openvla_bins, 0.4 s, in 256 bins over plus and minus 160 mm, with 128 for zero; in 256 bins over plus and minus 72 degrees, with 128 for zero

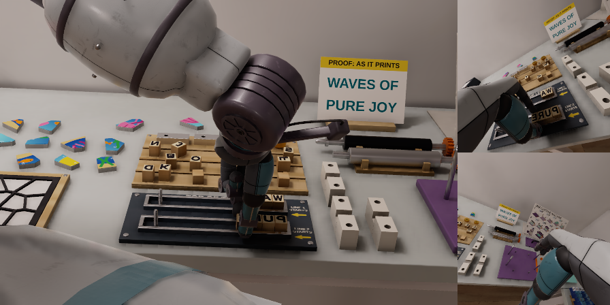R 375 -105 676, -5 89 45, 37 -40 84, 119, tips 21 -14 152, 30 130 154, 6 130 155. L 18 90 872, -5 89 45, 21 45 -87, 15, tips 22 -34 153, 23 -83 155, 9 -55 81. Camera 502, 5 -89 -45

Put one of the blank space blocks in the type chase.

128 128 128 128 128 128 255 128 128 128 128 128 128 128 128 128 135 107 129 128 130 128 32 128 128 128 128 128 128 128 128 132
